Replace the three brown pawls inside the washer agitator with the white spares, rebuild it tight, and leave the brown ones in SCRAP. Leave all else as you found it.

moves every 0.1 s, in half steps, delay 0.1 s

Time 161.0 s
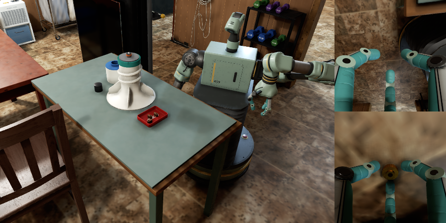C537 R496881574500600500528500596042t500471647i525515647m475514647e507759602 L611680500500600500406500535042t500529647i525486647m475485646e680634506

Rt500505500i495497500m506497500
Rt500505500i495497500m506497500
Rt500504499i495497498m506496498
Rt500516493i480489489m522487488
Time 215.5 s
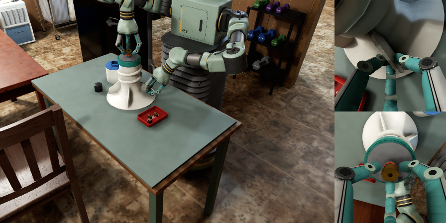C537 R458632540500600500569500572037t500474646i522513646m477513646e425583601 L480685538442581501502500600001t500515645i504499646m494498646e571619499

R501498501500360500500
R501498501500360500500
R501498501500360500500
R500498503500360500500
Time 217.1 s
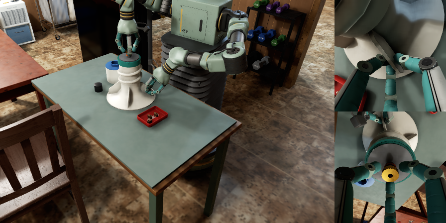C537 R458632540500600500440500420034t500475646i521512646m478512646e428573603 L480685538442581501502500600001t500515645i504499646m494498646e571619499

R500498500500424500500t500504501i497498501m504498500
R501496501500464500500t500504501i497498501m504498500
R501498501t500504500i497498500
Rt500504498i495497498m505497498
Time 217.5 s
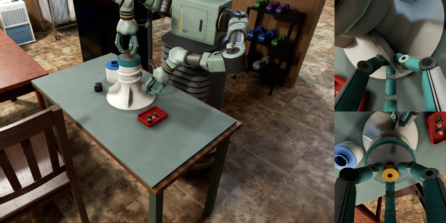C537 R458632540500600500479500402026t500479647i519511647m482510647e429572604 L480685538442581501502500600001t500515645i504499646m494498646e571619499

Rt500512493i485491491m516491490
Rt500520489i476486484m525485483
Rt500519490i477487485m524486484
R501496501500506500500t500515493i482491490m519489489
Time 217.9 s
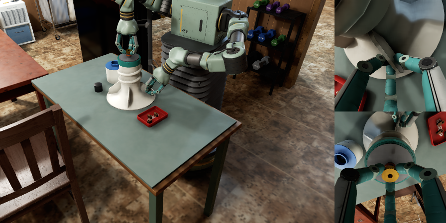C537 R458632540500600501480501402022t500481646i516509645m483509646e429572603 L480685538442581501502500600001t500515645i504499646m494498646e571619499

R500496503500544500500
R500496503500586500500
R500496503499622501500i482492490m519488489
R501496501499636501500
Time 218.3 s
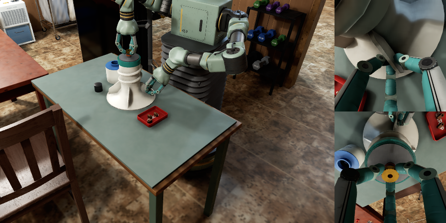C537 R458632540500600501462501408022t500481646i517508645m484510646e429573603 L480685538442581501502500600001t500515645i504499646m494498646e571619499

R501496501499640501500
R501496501500640500500
R500496503500640500500
R500496503500640500500e494520495
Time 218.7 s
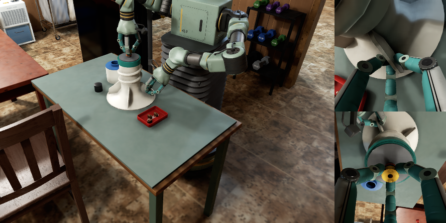C537 R458632540500600501405500470022t500481646i517508645m484510646e428574603 L480685538442581501502500600001t500515645i504499646m494498646e571619499

R500496503499642501500
R500496503499642501500t500514493i481493490m518487488
R501496501499642501500
R501496501500640500500
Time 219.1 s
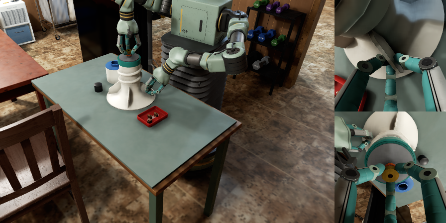C537 R458632540500600500408500538022t500481646i517508645m484510646e427577603 L480685538442581501502500600001t500515645i504499646m494498646e571619499

R503496503500640500500
R503496503500640500500
R503496503499642501500
R503496503499642501500t500515492i480493489m520486487
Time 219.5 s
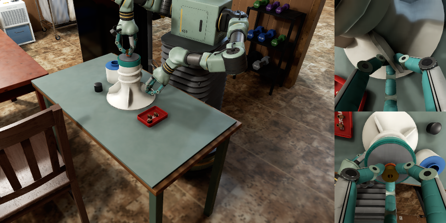C537 R458632540500600500462500593022t500481646i516509645m484510646e426579602 L480685538442581501502500600001t500515645i504499646m494498646e571619499

R503496503499640501500t500518491i477491487m523485485
R501496501500640500500t500515492i480493489m520486487e497526489
R503496503500640500500t500517491i477491487m523485485
R501496501500642500500t500520490i475490485m525483483
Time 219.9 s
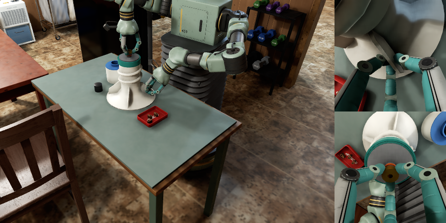C537 R458632540500600500540500592021t500481646i516509645m484509646e426582602 L480685538442581501502500600001t500515645i504499646m494498646e571619499

R503496500500642500500t500521489i474489484m526483481
R503496500500640500500
R503496500500640500500t500518491i477490487m524484484
R503496500500640500500t500519490i475490485m525483482
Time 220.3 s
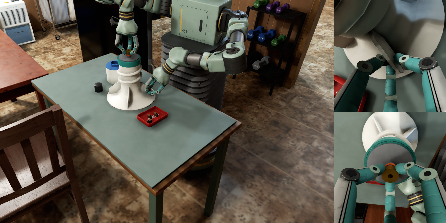C537 R458632540500600500594500535021t500482645i516509645m483509646e425586600 L480685538442581501502500600001t500515645i504499646m494498646e571619499

R503496500500640500500t500520489i474489484m527483481
R503496500500640500500
R503496500499640501500e501532484
R503496500499642501500
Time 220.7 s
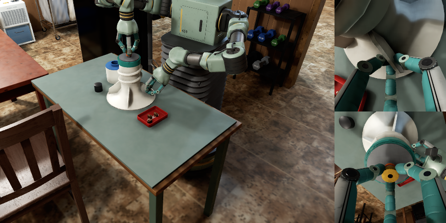C537 R458632540500600500586500450021t500482645i516509645m484510646e424591599 L480685538442581501502500600001t500515645i504499646m494498646e571619499

R503496500500642500500
R500496500500634500500t500516492i480492489m521486487
R500496500500596500500t500505498i493497497m508495497
R500496500500544500500t500499500i501500500m499500500
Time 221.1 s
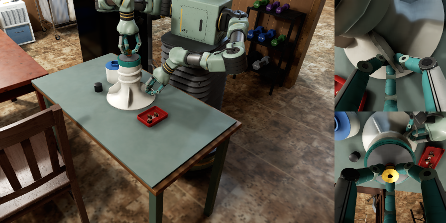C537 R458632540500600500534500406021t500482645i516509645m483509646e424595597 L480685538442581501502500600001t500515645i504499646m494498646e571619499

R501496501500474500500t500498500i502501500m498501500
R501498501500418500500t500497500i502502500m497502500
R501498501500380500500t500497500i502502500m497502500
R501498501500364500500i502502500
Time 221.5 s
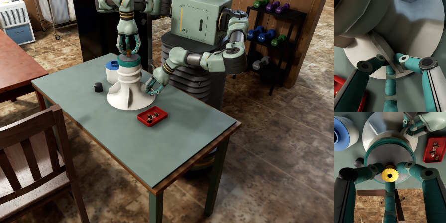C537 R458632540500600500531500405027t500478646i518510646m481511646e424595597 L480685538442581501502500600001t500515645i504499646m494498646e571619499

R501498501500360500500i502502500m498501500
R500498503500360500500t500498500i502502500m498501500
R500498503500360500500t500498500i502502500
R500498503500360500500e503480505
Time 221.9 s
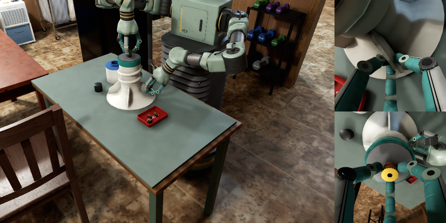C537 R458632540500600500589500454032t500476646i521512646m479512646e424590599 L480685538442581501502500600001t500515645i504499646m494498646e570619499

R501498501500360500500t500499500
R501498501500360500500i501500500
R501498501500360500500
R501498501500360500500t500499500
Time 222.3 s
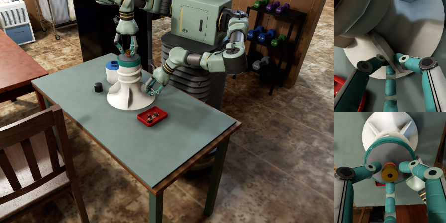C537 R458632540500600500595500531035t500474646i522513646m478513646e425586600 L480685538442581501502500600001t500515645i504499646m494498646e571619499

R501496501500360500500
R501496501500360500500
R501498501500360500500
R501498501500360500500
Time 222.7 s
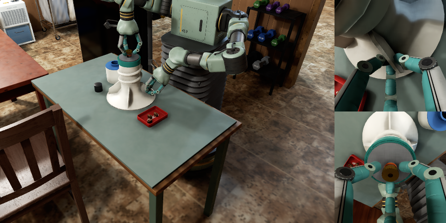C537 R458632540500600500545500589036t500473646i523513646m478513646e426582601 L480685538442581501502500600001t500515645i504499646m494498646e571619499

R501498501500360500500
R500498503500360500500
R500498503500360500500
R500498503500360500500
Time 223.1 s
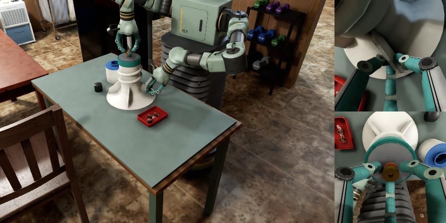C537 R458632540500600500468500595036t500473646i523513646m478513646e427579602 L480685538442581501502500600001t500515645i504499646m494498646e571619499

R501498501501360499500
R501498501501360499500
R501496501500360500500
R501498501500360500500e503498497
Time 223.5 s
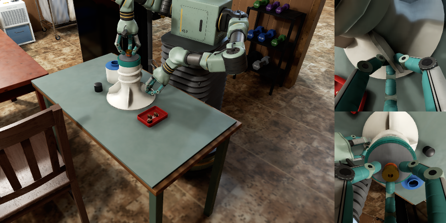C537 R458632540500600501410500544036t500473646i523513646m478513646e427576603 L480685538442581501502500600001t500515645i504499646m494498646e571619499

R501498501500360500500
R501498501500360500500
R499498501500360500500
R500496503500360500500t500503500i498499500m503498500
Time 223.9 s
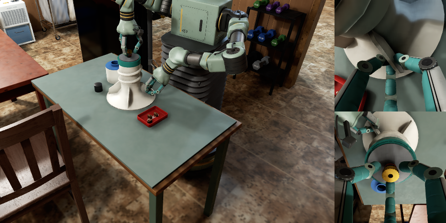C537 R458632540500600500406500467036t500473646i523513646m478513646e428575603 L480685538442581501502500600001t500515645i504499646m494498646e570619499

R500498503501360499500t500504500i497498500m504498500
R501498501501366499500
R501498501500402500500t500504500i497498500m504498500
R501498501500444500500t500504500i497498500m504498500
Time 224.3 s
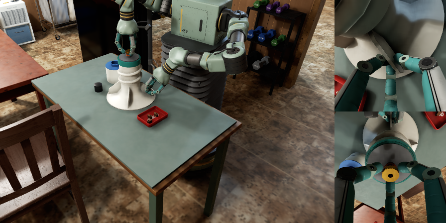C537 R458632540500600500457500410030t500477646i520512646m481511646e428573603 L480685538442581501502500600001t500515645i504499646m494498646e571619499

Rt500504500m501500500
R501498501i497498501m500501500
Rt500505498i493496497m509495496
Rt500511495i486492492m517490491
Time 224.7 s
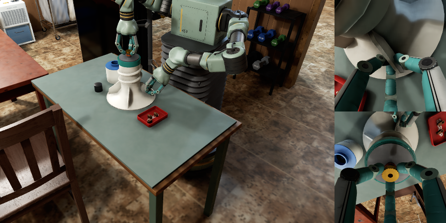C537 R458632540500600500480500402026t500480647i518510647m481511647e429572604 L480685538442581501502500600001t500515645i504499646m494498646e571619499

Rt500515492i481489488m523487487
Ri482490489m521488488
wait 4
R503496503500542500500
R503498503500586500500
R503498503500620500500
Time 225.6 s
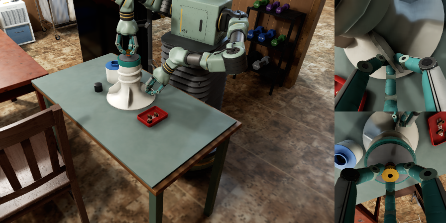C537 R458632540500600501476500403022t500481646i517509645m483510646e429572603 L480685538442581501502500600001t500515645i504499646m494498646e571619499

R504498501499632501500t500515492i481490488m521487487
R504498501499634501500t500517491i478488486m524485485
R503498500499636501500t500519490i475487484m526484482
R501496501500636500500t500520489i475486483m527483481
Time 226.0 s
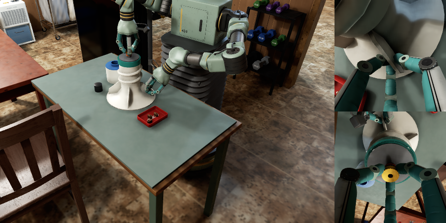C537 R458633540499600500419500441022t500482645i516509645m483510646e428574603 L480685538442581501502500600001t500515645i504499646m494498646e571619499

R501496501499636499500
R501496501500636500500
R501496501499634501500t500514493i481489488m521488487
R501496501499634501500t500513494i482490490m519489489
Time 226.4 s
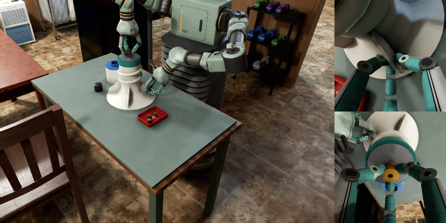C537 R458633540500600500401500513021t500482645i516509645m483509646e427575603 L480685538442581501502500600001t500515645i504499646m494498646e571619499

R501498501499636501500e494522492
R501498501500636500500i481491489m519488489
R501498501500636500500
R501498501500636500500
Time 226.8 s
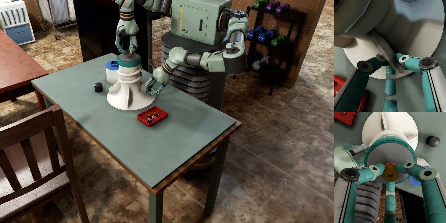C537 R458633540500600500438500578022t500481646i517509646m484510646e427578602 L480685538442581501502500600001t500515645i504499646m494498646e571619499

R501498501499636501500
R501498501499636501500
R501498501500636500500i479493489m517487489
R500498503500636500500t500516492i475492486m519485487
